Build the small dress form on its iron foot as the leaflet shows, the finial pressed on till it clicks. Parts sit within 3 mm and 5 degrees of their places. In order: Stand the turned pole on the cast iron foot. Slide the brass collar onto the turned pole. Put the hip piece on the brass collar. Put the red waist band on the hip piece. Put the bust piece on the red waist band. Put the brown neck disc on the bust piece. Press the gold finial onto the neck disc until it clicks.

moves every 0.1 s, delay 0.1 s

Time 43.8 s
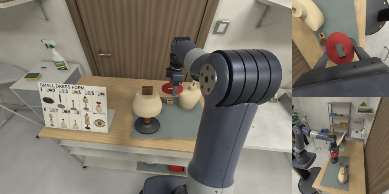C547 R533615377500600501502501400082e539536295 E505546

R474458490
R469462487
R463470484
R459480482
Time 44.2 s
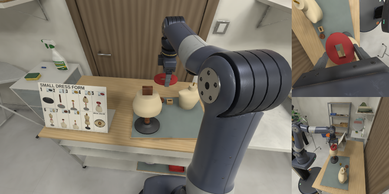C547 R520598372500600501501501400082e536534289 E505546

R458493481
R462504482
R474512488
R487515494
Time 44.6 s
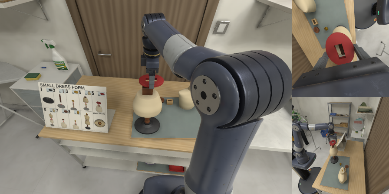C547 R503596365500600501501501400082e532532284 E505546

R495510497
hold
hold
hold
hold
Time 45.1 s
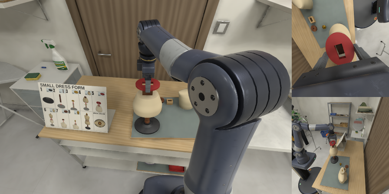C547 R501600364499600501501501400082e531532284 E505546

hold
R502499500
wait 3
R501501499
R500503499
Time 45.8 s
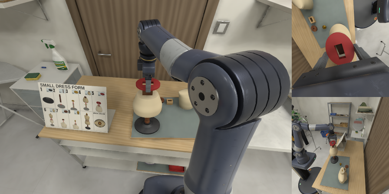C547 R501600364499600501501501400082e531532284 E505546

R500504500
R500505500
R500506499
R501505499
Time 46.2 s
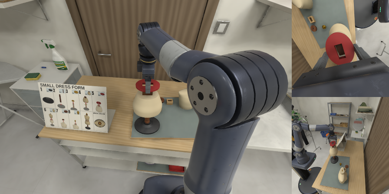C547 R500602364499600501501501400082e531533284 E505546

R501505499
R501505499
R501505499
R501505499
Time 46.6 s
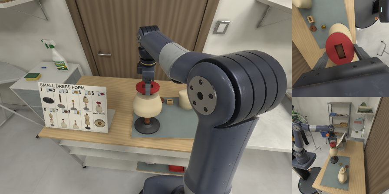C547 R500604364499600501501501400082e531533285 E505546

R501505499
R501504500
R501504500
R501505499
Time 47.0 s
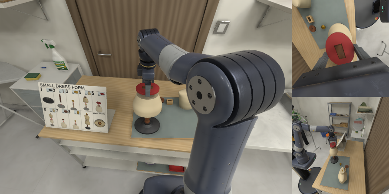C547 R501607364499600501501501400082e531533285 E505546

R501505499
R501505499
R501505499
R501505499
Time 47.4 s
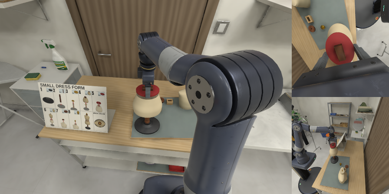C547 R501609364499600501501501400082e531533285 E505546

R501505499
R501505499
R501505500
R501505500
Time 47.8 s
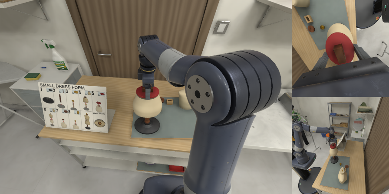C547 R501612364499600501501501400082e530533286 E505546

R501504499
R501505499
R501505499
R501505499
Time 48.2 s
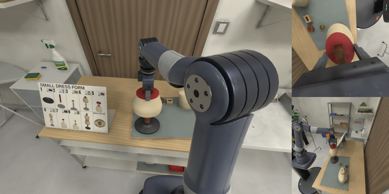C547 R501614364499600500501501400082e530533286 E505546

R501499500
hold
hold
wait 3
R501500499500500500518
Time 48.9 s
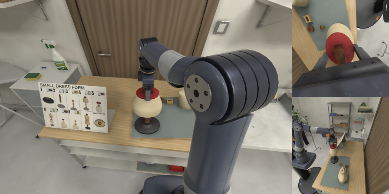C547 R501614364499600501501501400082e530533287 E505546

hold
hold
hold
hold
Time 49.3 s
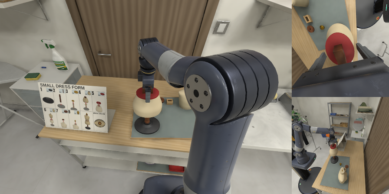C547 R501614364499600501501501400100e530533287 E505546

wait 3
R501489499
R501478499
R501468499500500499500
R504464501500500498497
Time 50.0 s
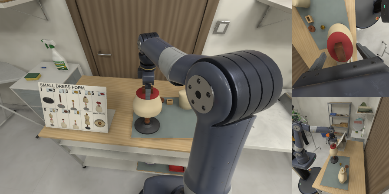C547 R501608364500600500501500400100e531533286 E505546

R513470508500500496500
R524479515499500494500
R534492523499500492500
R541500529500500491500
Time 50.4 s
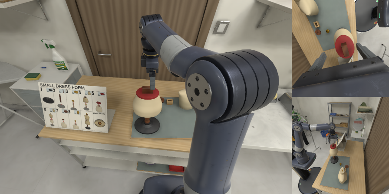C547 R508596369507600500501500400098e531533287 E505546

R544506530500502490492
R546509530500505490488
R546512529500508490500
R545514526500510490496
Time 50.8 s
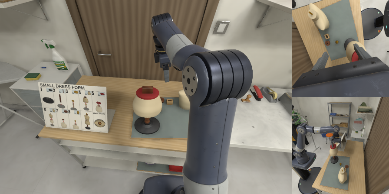C547 R526599383521598499496500400085e532538298 E505546

R545516524499510490500
R545517523499511491500
R543519522500511494500
R542521522500511498500
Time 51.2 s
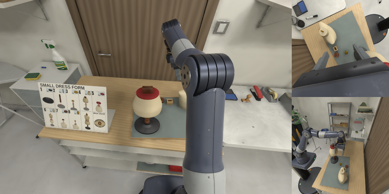C547 R548608395533594492478500402081e537549315 E505546

R541523522500511499500
R540524522500510499500
R538525520501509500500
R535526518501508500500
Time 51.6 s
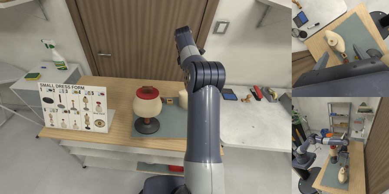C547 R565619405532594487463500407081e544563328 E505546

R525523512500505500500
R514519506500502500500
R507510501
R502503499
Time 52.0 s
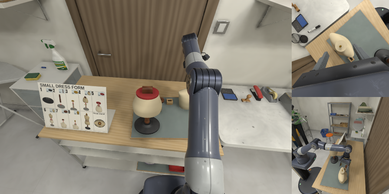C547 R572627409531594485458499409081e548570333 E505546

hold
hold
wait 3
R500499498
hold
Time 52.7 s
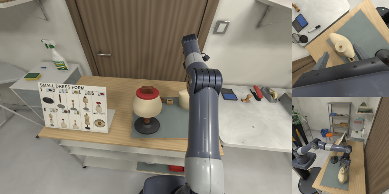C547 R572628409531594485458500409081e548570333 E505546

hold
R500499499
R500501499
R502510498
R504520497
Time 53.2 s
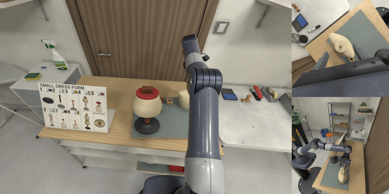C547 R572628409531594486459500409081e548570332 E505546

R506528496
R506531496501501500500
R505527497
R504518497
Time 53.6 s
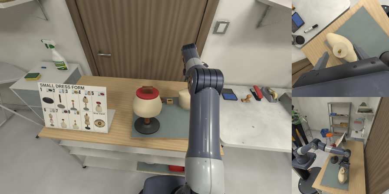C547 R575641408531594486458500409081e549570332 E505546

R502508498
hold
hold
R500499499500499500460
R500499499500499500460
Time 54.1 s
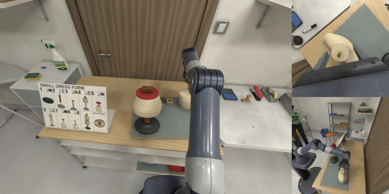C547 R575644407531594486458500409081e549571333 E505546

R500499499500500500460
R500499499500500500460
R500500499500500500460
R500500499500500500460
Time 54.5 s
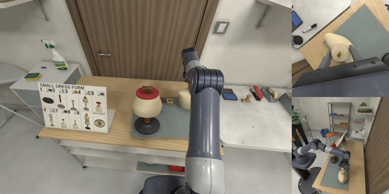C547 R575644407531594486458500409054e549571333 E505546

R501499499500500500490
R501499499500500500490
R501499499500500500490
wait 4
R500491499500501500500
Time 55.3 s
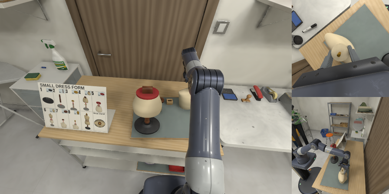C547 R575644407531594486458500409048e550571333 E505546

R499484498500502500500
R497480493501507500500
R494480486501512500500
R490481480500516500500
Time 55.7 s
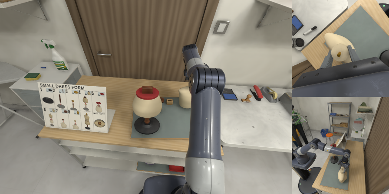C547 R574637404529594483449500414048e549567331 E505546

R488483476500518500500
R487484474500518500500
R487485473500518500500
R486486473499519500500
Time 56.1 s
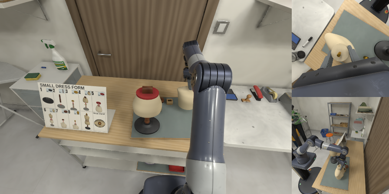C547 R569632395525594477430501428048e548561326 E505546

R486486474499519500500
R486486474500519500500
R487486473500518500500
R487486474500518500500
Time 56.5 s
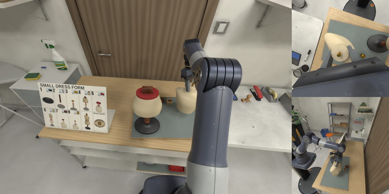C547 R563626384517594470413501451048e547554319 E505546

R486486474500519500500
R486485474500519500500
R487484475500518500500
R487484476500518501500
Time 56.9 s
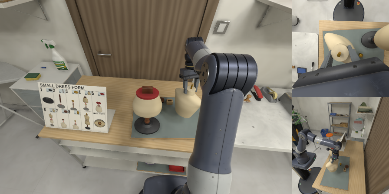C547 R557620373508594467403501478048e546546311 E505546

R487484475500519501500
R487483476500518500500
R487482477500518500500
R487482478500518500500
